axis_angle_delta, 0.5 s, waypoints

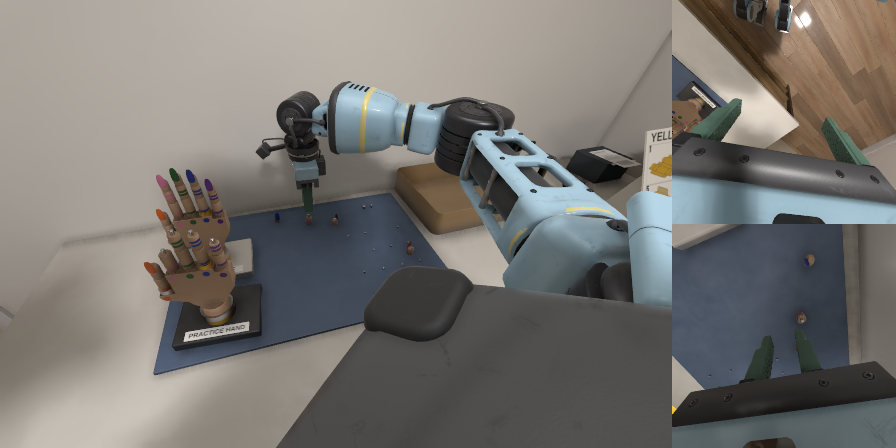R 559 -453 103, -1 0 -100, 75 -66 -1, 30. L 322 173 367, 0 0 -100, 0 100 0, 110. Base. Head -52 40. Camera 177 -67 488, 47 -61 -64, -79 -61 0

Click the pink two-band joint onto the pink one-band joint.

right position: 2.2 -2.1 -3.3; rotation: -0.52 -0.85 0.04 0.3
left position: 0.0 0.0 0.0
